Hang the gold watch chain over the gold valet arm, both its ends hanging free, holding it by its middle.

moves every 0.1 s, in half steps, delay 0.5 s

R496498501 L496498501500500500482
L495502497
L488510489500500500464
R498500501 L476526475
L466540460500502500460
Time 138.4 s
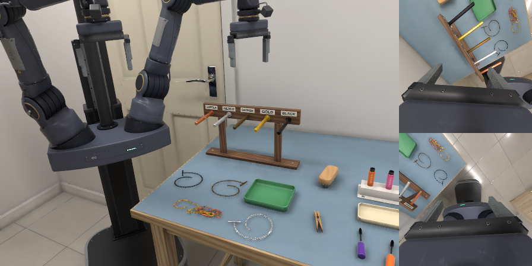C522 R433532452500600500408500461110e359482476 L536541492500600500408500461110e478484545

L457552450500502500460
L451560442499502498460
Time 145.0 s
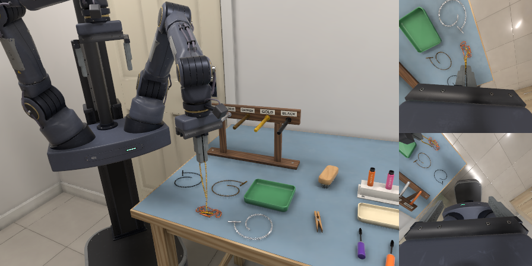C522 R433533452500600500408500461110e359482477 L494588422500600500417500444002e478502494

L576496564502478499500
L570498561502478499500
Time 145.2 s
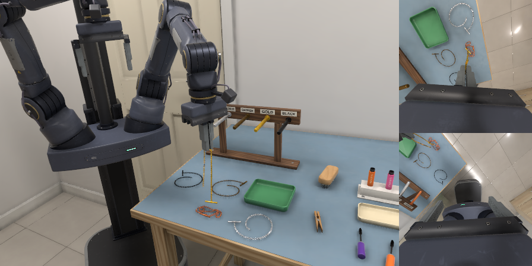C522 R433532452500600500408500461110e359482477 L499581426500600500422500437002e479500497

L559498555500478500500
L549498545500478500500
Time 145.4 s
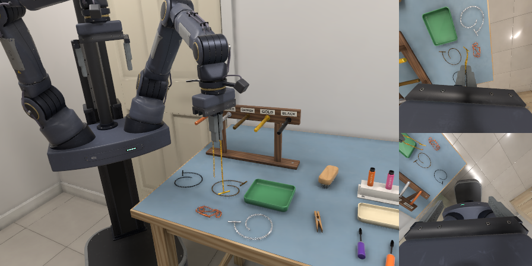C522 R433532452500600500408500461110e359482477 L506579431500600500428500431002e480498501

L537498534500480500500
L525498523500486500500
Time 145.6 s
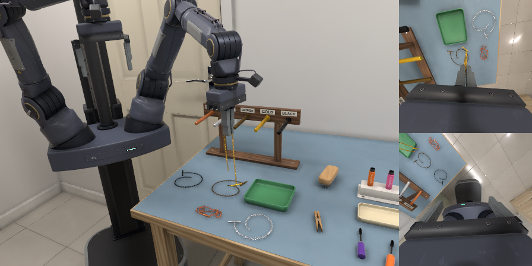C522 R433532452500600500408500461110e359482477 L514578438500600500434500425002e483497506

L514498514500492500500
hold
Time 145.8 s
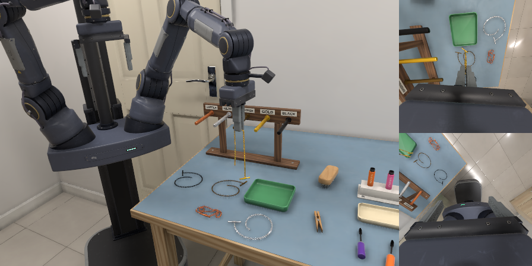C522 R433532452500600500408500461110e359482476 L522578444500600500440500420002e485496509

hold
hold
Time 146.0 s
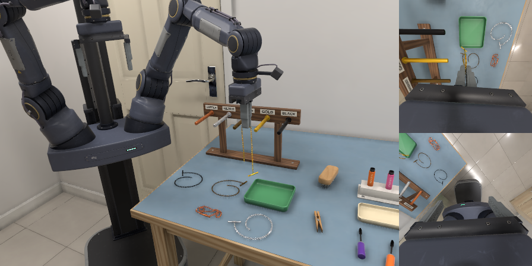C522 R433532452500600500408500461110e359482476 L527578449500600500447500415002e486496511

L498498501
hold
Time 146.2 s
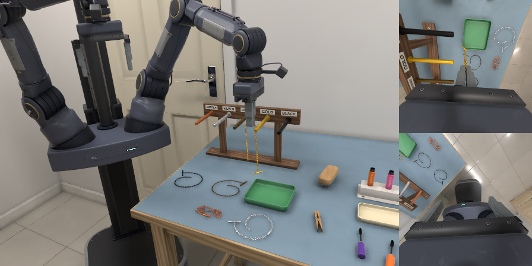C522 R433532452500600500408500461110e359482477 L530578451500600500451500413002e487496512

hold
hold
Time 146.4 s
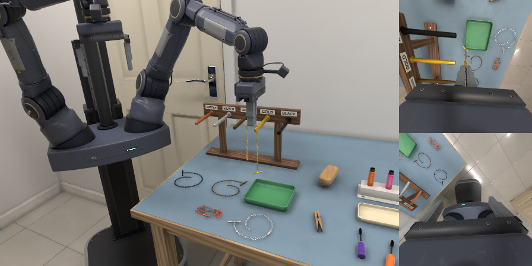C522 R433532452500600500408500461110e359482477 L530578451500600500452500412002e487496512

hold
hold
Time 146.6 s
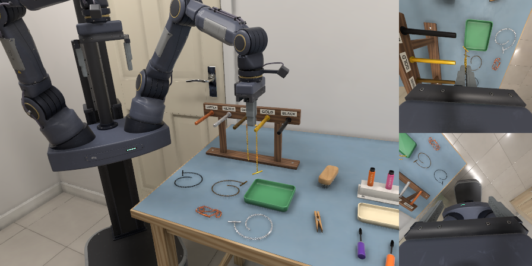C522 R433532452500600500408500461110e359482477 L530578451500600500452500412002e487496512

hold
hold
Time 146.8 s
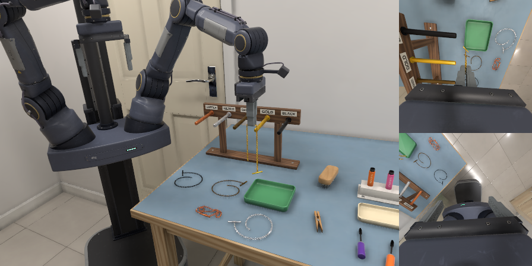C522 R433533452500600500408500461110e359482477 L531578451500600500452500412002e487496512

hold
hold
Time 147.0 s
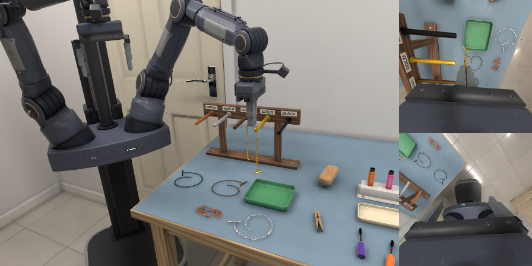C522 R433532452500600500408500461110e359482477 L531578451500600500452500412002e487496512

hold
hold
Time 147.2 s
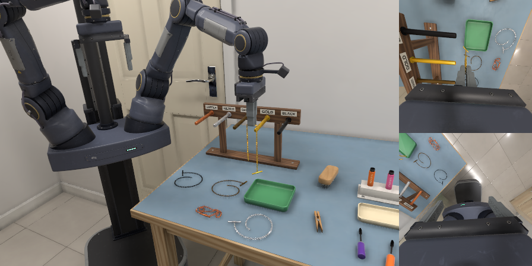C522 R433532452500600500408500461110e359482477 L531578451500600500452500412002e487496512

hold
hold
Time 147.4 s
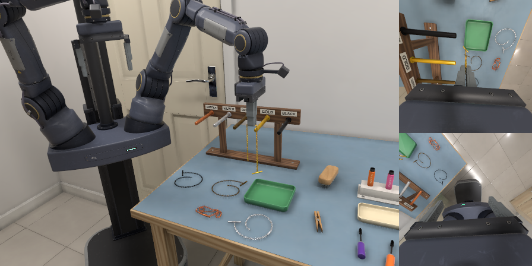C522 R433532452500600500408500461110e359482477 L531578451500600500452500413002e487496512

hold
L500498506
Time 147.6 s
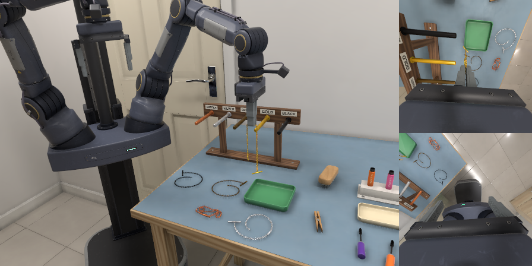C522 R433532452500600500408500461110e359482477 L531578451500600500452500413002e487496512

L505498512
L512500524500498500500
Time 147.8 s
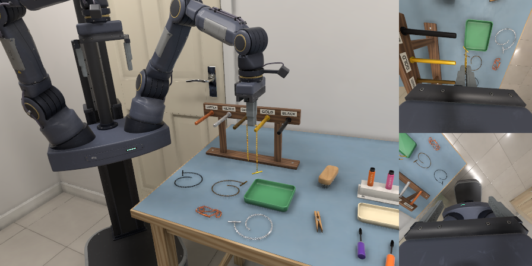C522 R433532452500600500408500461110e359482477 L531578451500600500452500413002e487496512

L517502533
L520506539
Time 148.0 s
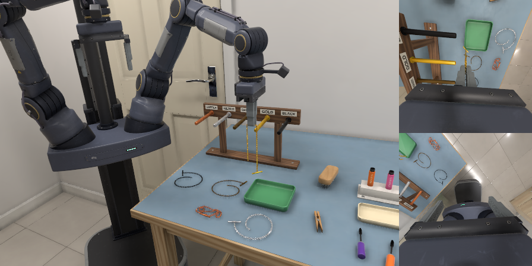C522 R433532452500600500408500461110e359482477 L531578451500600500452500413002e487496512

L519508541
L518510543
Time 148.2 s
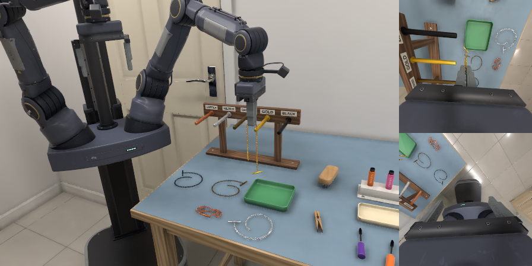C522 R433533452500600500408500461110e359482477 L531578452500600500452500413002e487496513

L515512540
L511512538
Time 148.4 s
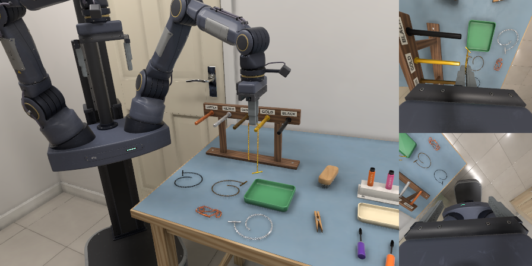C522 R433533452500600500408500461110e359482477 L533579454500600500452500412002e488496514

L505508530
L498506520
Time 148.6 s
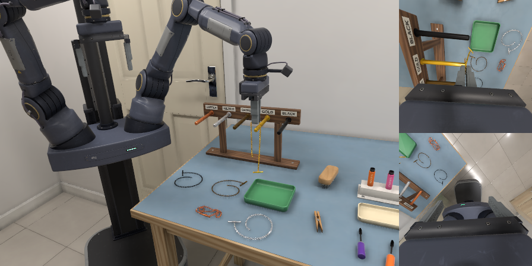C522 R433532452500600500408500461110e359482477 L535580459499600500452500412002e488495516

L495504510
L495500504
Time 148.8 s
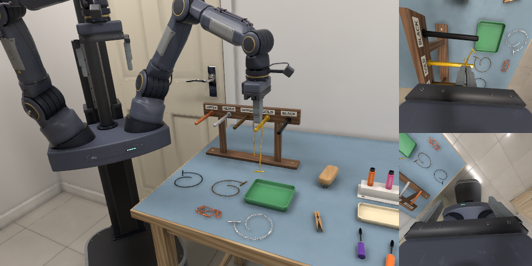C522 R433532452500600500408500461110e359482477 L537581463499600500452500412002e489495518

L497498503
hold
